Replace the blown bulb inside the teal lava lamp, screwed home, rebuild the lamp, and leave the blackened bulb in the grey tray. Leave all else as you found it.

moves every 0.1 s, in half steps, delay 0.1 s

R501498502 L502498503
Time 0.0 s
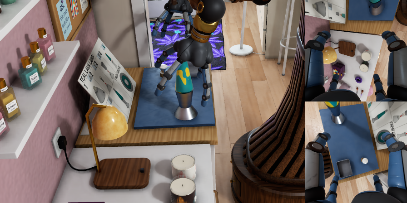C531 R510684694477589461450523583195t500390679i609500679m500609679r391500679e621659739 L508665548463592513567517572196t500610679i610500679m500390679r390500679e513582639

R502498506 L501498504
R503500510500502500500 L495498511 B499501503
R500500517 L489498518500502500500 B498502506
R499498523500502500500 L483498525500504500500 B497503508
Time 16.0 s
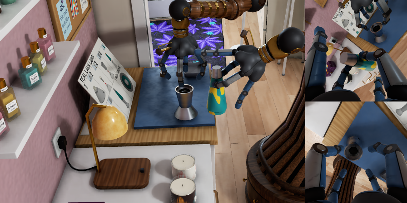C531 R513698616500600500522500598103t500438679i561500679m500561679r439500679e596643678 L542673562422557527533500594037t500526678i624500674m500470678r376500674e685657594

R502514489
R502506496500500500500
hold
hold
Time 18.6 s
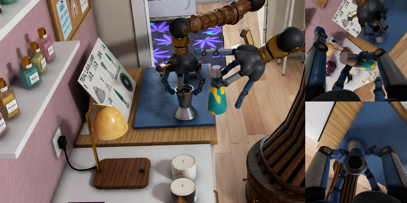C531 R513713615500600500523500597071t500456679i547500679m500547679r454500679e596643678 L542673563422557527533500594037t500526678i624500674m500470678r376500674e685657594

Rt500501500i496500500m500496500r504500500
Ri496500500m500501500r499500500
Ri496500500m500501500r499500500
Ri496500500
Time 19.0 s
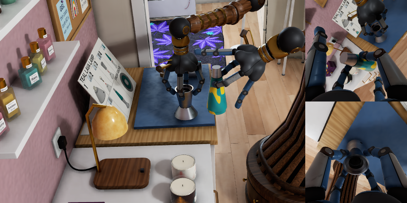C531 R513713615500600500523500597068t500457679i543500679m500545679r455500679e596643678 L542673563422557527533500594037t500526678i624500674m500470678r376500674e685657594

Rt500504499i497500499m500496499r505500499
Rt500508497i493500497m500490497r511500497
Rt500511496i487500495m500484495r516500495
Rt500511496i487500495r516500495
Ri487500495
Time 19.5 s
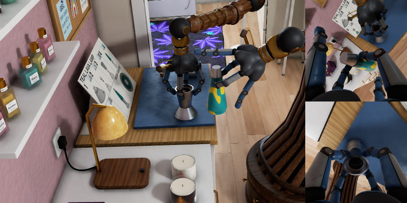C531 R513714615500600500523500597064t500459679i540500678m500543678r456500679e596643678 L542673563422557527533500594037t500526678i624500674m500470678r376500674e685657594

R501496502
R501488502
R502478503m499486495
R502462503
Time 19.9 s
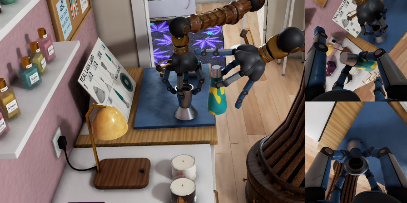C531 R513711615500600500523500597064t500460679i540500678m501543678r456500679e596643678 L542673563422557527533500594037t500526678i624500674m500470678r376500674e685657594

R504448502 Lm501534479
R503440500
R501438502
R501438504
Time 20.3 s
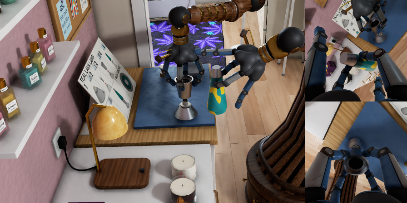C531 R513699615499600500523500597064t500460679i540500678m501543678r456500679e596643678 L542673563422557527533500594037t500526678i624500674m499470678r376500674e685657594

R501444512
R501468542502504499500r515499495
R500494574502508499500 L502496503
R501510596499508498500
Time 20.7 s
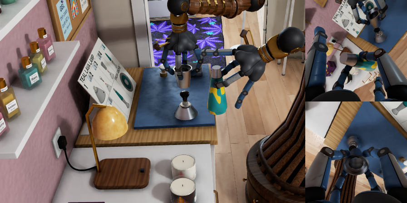C531 R513692621500600500525500597064t500460679i540500678m500543678r456500679e596643679 L542673562422557527533500594037t500526678i624500674m499470678r376500674e685657594

R502518600499508498500
R503524595502508499500
R501530586503508500500
R501540566500508500500
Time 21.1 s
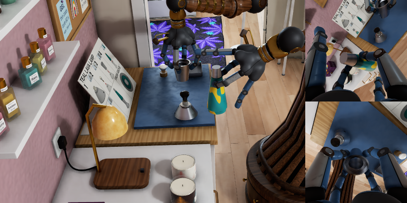C531 R513696641500600500530500595064t500460679i540500678m500543678r456500679e601650689 L542673563422557527533500594037t500526678i624500674m499470678r376500674e685657594

R502552546500508500500
R502566526503508500500
R504576512503508500500
R502578503500508500500
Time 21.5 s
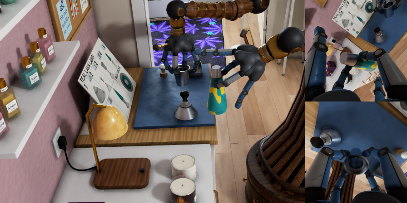C531 R513712650501600501537499593064t500460679i540500678m500543678r456500679e606653695 L542673563422557527533500594037t500526678i624500674m499470678r376500674e685657594

R501572502498508501500
R501550502
R504528502 Lm503534479
R503512500
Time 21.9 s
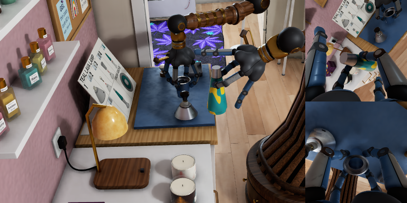C531 R512723650501600500540499591064t500460679i540500678m500543678r456500679e606653696 L541673563422557527533500594037t500526678i624500674m499470678r376500674e685657594

R501506502m498486496r515498495
hold
hold
hold
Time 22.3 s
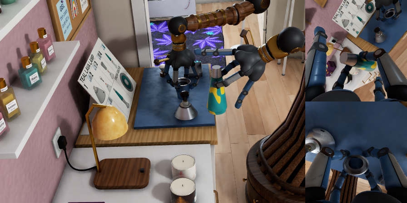C531 R512725650500600500540500592064t500460679i540500678m500543678r456500679e606653696 L542673563422557527533500594037t500526678i624500674m500470678r376500674e685657594

R501502502t500505498i494500498m500493498r508499498
Rt500501500i499500500m501500500r501500500
Rt500499500i501500500m500501500r499500500
R502500503t500499500i502500500m500502500r498500500
R502496503t500498500i502500500m500502500r498500500
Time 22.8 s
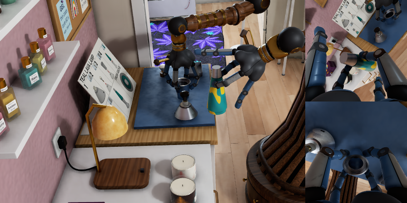C531 R512725650500600500540500592068t500458679i542500678m500545679r454500679e606653696 L542673563422557527533500594037t500526678i624500674m500470678r376500674e685657594

R504490502t500497500i503500500m500503500r497500500
R504480502t500490500i509500500m500508500r492500500
R501470502i509500500m500507500r494500499
R501452502r496500500
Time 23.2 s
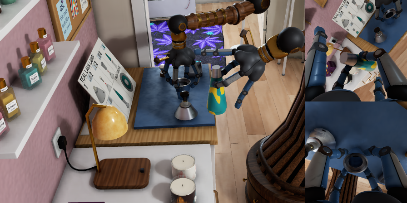C531 R513722650500600500540500592079t500451679i547500678m500550679r449500679e606653696 L541673563422557527533500594037t500526678i624500674m500470678r376500674e685657594

R501436502i504500501
R502430496
R502434486
R501452467
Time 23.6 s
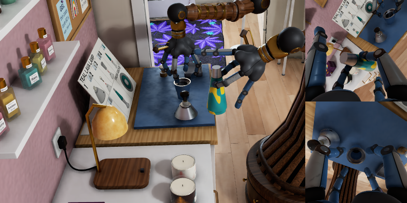C531 R513707648500600500540500592086t500447679i553500679m500553679r447500679e605653695 L542673563422557527533500594037t500526678i624500674m500470678r376500674e685657594

R502472449500502500500
R503490433
R503500423500502500500
R502504419
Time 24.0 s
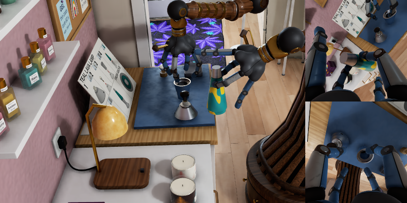C531 R513704636500600500541500591086t500447679i553500679m500553679r447500679e603650690 L541673563422557527533500594037t500526678i624500674m500470678r376500674e685657594

R502504422
R502504432
R501502444498502501500
R504500462
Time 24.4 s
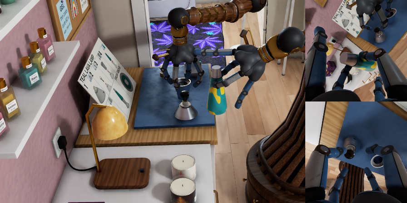C531 R513706619500600501542499591086t500447679i553500679m500553679r447500679e598645680 L541673563422557527533500594037t500526678i624500674m500470678r376500674e685657594

R502500479
R501500492
hold
hold
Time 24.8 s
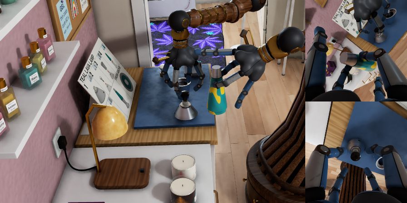C531 R513706615500600500543500590086t500447679i553500679m500553679r447500679e597643677 L541673563422557527533500594037t500526678i624500674m500470678r376500674e685657594

hold
hold
R502516503t500506500i494500500m500495500r506500500
R502534503t500512500i488500500m500489500r511500500
R502538503t500513500i487500500m500488500r512500500
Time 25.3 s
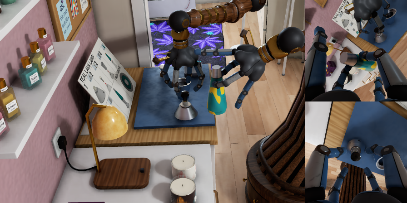C531 R513708615500600500542500591084t500448679i552500679m500552679r448500679e597643677 L542673563422557527533500594037t500526678i624500674m500470678r376500674e685657594

R501530502t500513500i487500500m500488500r513500500
R502516503t500513500i487500500m500488500r513500500
Rt500513500i487500500m500488500r513500500
Rt500513500i487500500m500488500r513500500
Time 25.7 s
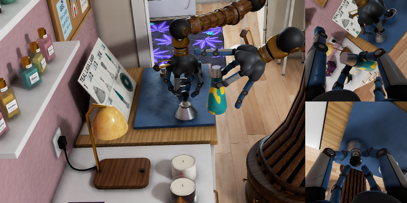C531 R513715615500600500543500591049t500468679i534500680m500536679r465500679e597643677 L541673563422557527533500594037t500526678i624500674m500470678r376500674e685657594

Rt500506500m500488500r512500500
Rt500500499i493500499m500494500r501500499
R502500503t500505498i496500498m500498499r505500497
Rt500512495i489500494m500491495r513500493
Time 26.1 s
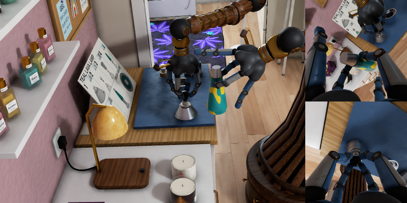C531 R513714615500600500543500591036t500472680i526500680m500527680r471500681e597643677 L542673563422557527533500594037t500526678i624500674m500470678r376500674e685657594

Rt500517493i482500490m500484491r522500490
Rm500483491
Rt500516492i480500490m500481490r523499489
Rt500518491i477500488m500478488r526499487
R502502503
R502508503
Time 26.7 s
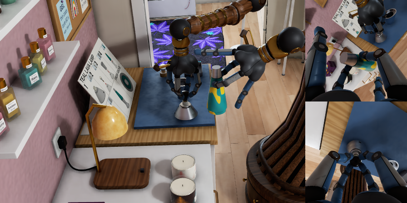C531 R513715614500600500543500590032t500475680i524500679m500527679r472501680e597643677 L542673563422557527533500594037t500526678i624500674m500470678r376500674e685657594

R504512505i478499488m499478488
R504516505502496499500
R502516503502476499500
R502516503500452500500
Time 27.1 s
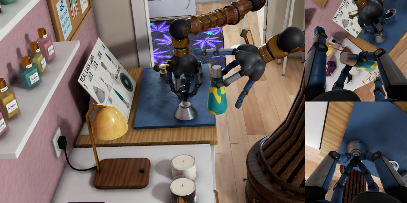C531 R513715614500600500536500593032t500475680i524502679m498527678r472500680e596643677 L542673563422557527533500594037t500526678i624500674m500470678r376500674e685657594

R505514504500426500500
R505514504502408499500
R505514504502402499500
R505514504500400500500
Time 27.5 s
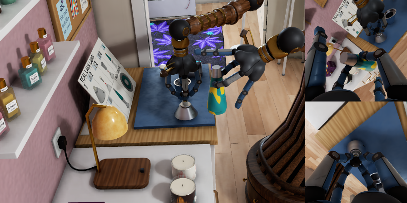C531 R513715614500600500474500596032t500475680i523503678m496526678r472498680e594643679 L542673563422557527533500594037t500526678i624500674m500470678r376500674e685657594

R505512504500400500500
R505512504500400500500
R505510504500400500500
R506510505500402500500
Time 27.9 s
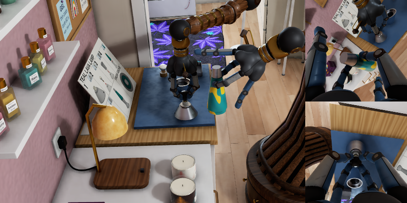C531 R513715614500600500415500552032t500475680i523503678m496526678r472498680e592643682 L542673563422557527533500594037t500526678i624500674m500470678r376500674e685657594

R506510505500402500500
R506510505500400500500
R505508506500400500500
R505508506499402498500
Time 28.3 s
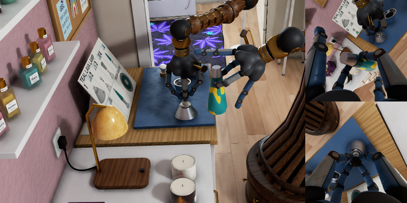C531 R514715614500600501402500479032t500475680i523503678m497526678r472498680e590643685 L542673563422557527533500594037t500526678i624500674m500470678r376500674e685657594

R504510505499402498500t500518491i478497488
R504510505500400500500
R504508505500400500500
R502508506499402498500
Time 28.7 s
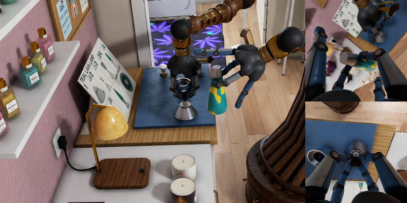C531 R514715614500600501443500418032t500475680i523503678m497526678r472498680e587643688 L542673563422557527533500594037t500526678i624500674m500470678r376500674e685657594

R502510506499402498500
R502508506499402498500
R502508506500402500500
R501510504500400500500
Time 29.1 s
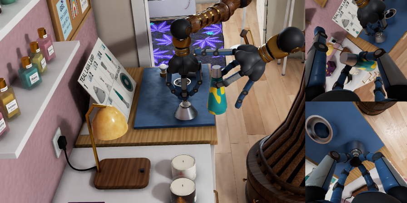C531 R514714614500600500504500400032t500475680i524503678m497526678r472498680e585642691 L542673563422557527533500594037t500526678i624500674m500470678r376500674e685657594

R501510504499400498500
R501508504499402498500
R501508504500402500500
R502508503500402500500
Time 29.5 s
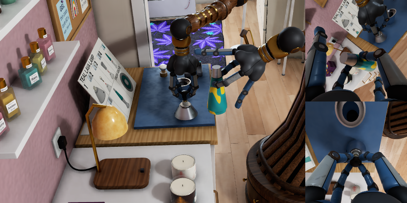C531 R513714615499600500577500437032t500475680i523503678m497527678r472498680e581641695 L542673563422557527533500594037t500526678i624500674m500470678r376500674e685657594

R501508502500400497500
R501508502502398499500
R502508503500400500500
R502508503499414498500
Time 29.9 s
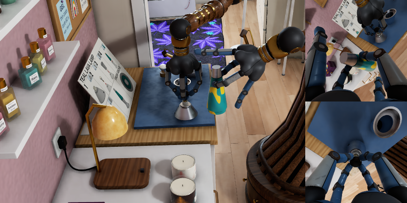C531 R513714615499600500600501498032t500475680i524503678m497527678r472498680e578640697 L542673563422557527533500594037t500526678i624500674m500470678r376500674e685657594

R502510503499432498500
R504510502500460500500
R504508502502484499500
hold
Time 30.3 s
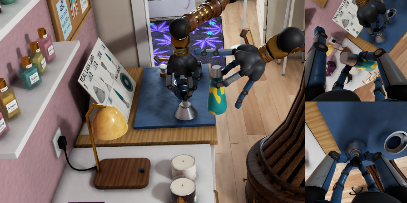C531 R513714615500600500592500539032t500475680i523503678m497527678r472498680e575639699 L542673563422557527533500594037t500526678i624500674m500470678r376500674e685657594

R504510502500500500500
hold
Rt500515492i481498490m501481490r522500489
R504508502t500506497i492499496m501492496r510500496
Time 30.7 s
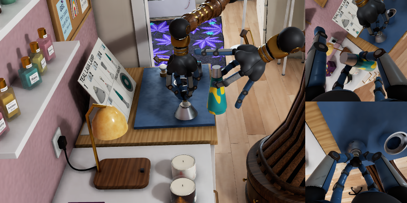C531 R513714615500600499592500540032t500475680i523503678m497527678r472498680e575638699 L542673563422557527533500594037t500526678i624500674m500470678r376500674e685657594

R504506502t500499500i501500500m500501500r500500501
R504502502t500499500r499500500
R504500502t500499500i501500500m500501500r498500500
R506498501500516500500t500498500i502500500m500502500r498500499
R507494500500538500500t500495500i505500500m500504500r496500500
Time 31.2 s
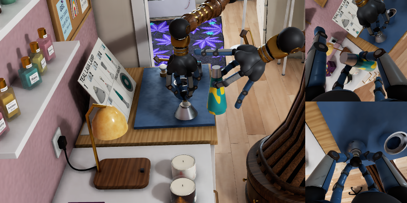C531 R513714615500600500592500540036t500473680i526503679m497529679r470498680e575638699 L541673563422557527533500594037t500526678i624500674m500470678r376500674e685657594

R507494500500564500500t500491499i509499500m501509500r494501499
R504494502500586500500i509498499m502506500r496501499
R504496502500598500500t500497499i505498500m502502500
R501498502501600502500r500501500
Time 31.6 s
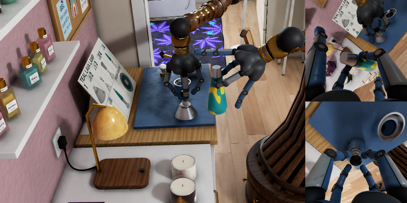C531 R514713614500600499599500485052t500464679i535501678m498536678r465499679e579641696 L542673563422557527533500594037t500526678i624500674m500470678r376500674e685657594

R501498502500600500500m501499500
R502498503500600500500t500501500i499499500
R502498503502600499500
R501498502500600500500
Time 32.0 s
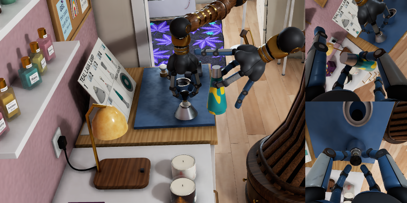C531 R514713614500600500560500420050t500465679i535500679m500535678r465500679e583642693 L541673563422557527533500594037t500526678i624500674m500470678r376500674e685657594

R501498502501600502500
R502500503501600502500
R504500502500600500500
R501498502500600500500
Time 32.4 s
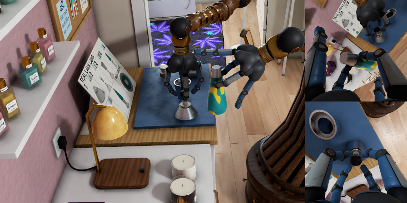C531 R514713614500600500487500401050t500465679i535500679m500535678r465500679e586643690 L541673563422557527533500594037t500526678i624500674m500470678r376500674e685657594

R501498502500600500500
R501498502500600500500
R502498503500600500500
R502498503500600500500
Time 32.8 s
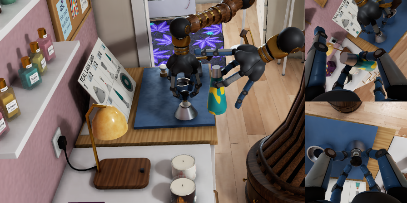C531 R513713614500600500421500439050t500465679i535500679m500535678r465500679e589643687 L541673563422557527533500594037t500526678i624500674m500470678r376500674e685657594

R502498503501600502500
R501498502501600502500
R501498502500600500500
R501498502500600500500
